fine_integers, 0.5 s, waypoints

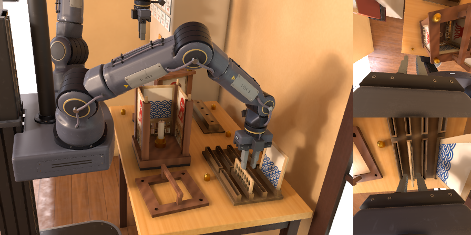R 573 -299 112, 0 1 -100, 100 -6 0, 24. L 382 383 364, 1 0 -100, 0 -100 0, 20. Base. Camera -10 -1144 756, 32 84 -44, 94 -32 6
57258,-29882,11155,-22871,-21503,-76,2370,38175,38326,36387,-31396,-3,-89,2041,0,0,0

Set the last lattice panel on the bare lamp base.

57108,-29827,8143,-22970,-21407,70,2370,38183,38312,36388,-31401,-3,-91,2041,15,1,-3
